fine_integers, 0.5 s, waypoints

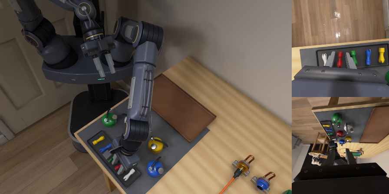R 372 112 240, 65 28 -71, -54 83 -16, 34. L 651 134 20, 16 -30 -94, -89 -46 0, 34. Camera 953 160 855, -59 11 -80, 10 99 6
37242,11158,24012,-7448,22390,872,3446,65098,13386,2044,25001,-15260,4380,3358

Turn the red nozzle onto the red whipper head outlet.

37248,11159,24008,-7449,22392,871,3446,65123,13360,1962,25004,-15256,4387,2977
